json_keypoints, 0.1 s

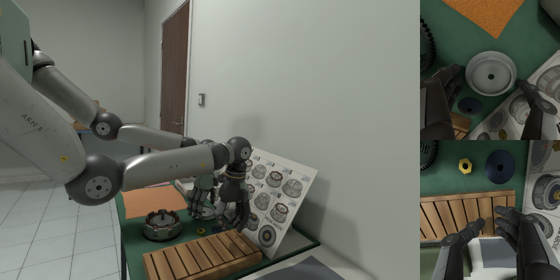R 644 -178 87, -1 0 -100, 100 1 -1, 17, tips 0 -18 145, 23 17 147, 0 17 146, -23 17 147. L 660 31 35, 0 0 -100, 86 51 0, 108, tips 0 64 145, 23 -61 147, 0 -61 147, -23 -61 147. Base. Camera 296 -658 458, 46 86 -19, 89 -46 7
{"right": {"points": [644.2, -178.3, 206.5, 625.1, -178.0, 86.6, 662.2, -177.8, 86.4], "thumb": [0.0, -18.3, 144.8], "index": [23.0, 17.2, 147.2], "middle": [0.0, 16.5, 146.3], "ring": [-23.0, 16.7, 146.8]}, "left": {"points": [659.4, 31.8, 155.0, 714.7, 63.9, 35.1, 605.1, -1.4, 34.9], "thumb": [0.0, 63.8, 144.8], "index": [23.0, -61.4, 146.7], "middle": [0.0, -61.4, 146.6], "ring": [-23.0, -61.4, 146.7]}, "base": [0.0, 0.0, 0.000]}

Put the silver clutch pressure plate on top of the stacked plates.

{"right": {"points": [644.1, -178.3, 206.5, 624.7, -178.1, 86.6, 662.2, -177.8, 86.4], "thumb": [0.0, -19.0, 144.7], "index": [23.0, 17.3, 147.1], "middle": [0.0, 16.6, 146.2]}, "left": {"points": [659.2, 32.3, 145.8, 712.5, 63.0, 26.0, 607.3, 0.3, 25.7], "thumb": [0.0, 62.4, 145.8], "index": [23.0, -60.1, 146.7], "middle": [0.0, -60.1, 146.6], "ring": [-23.0, -60.0, 146.7]}}
